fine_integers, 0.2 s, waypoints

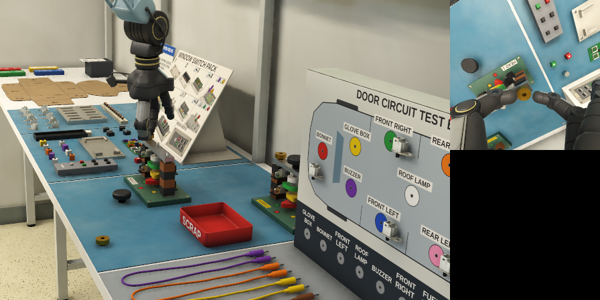R 667 167 128, 6 7 -100, 64 77 10, 27, tips 0 -26 158, 30 124 157, 0 24 160, -30 124 157. Base. Camera -37 -1268 564, 52 80 -28, 84 -54 4
66655,16722,12829,10537,29178,1422,2684,0,-2631,15755,3034,12414,15726,0,2383,16046,-3034,12407,15729,0,0,0

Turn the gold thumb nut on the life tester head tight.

66633,16750,12813,4803,30829,1510,2671,0,-2601,15750,3034,12514,15725,0,2394,16037,-3034,12475,15661,3,0,-3
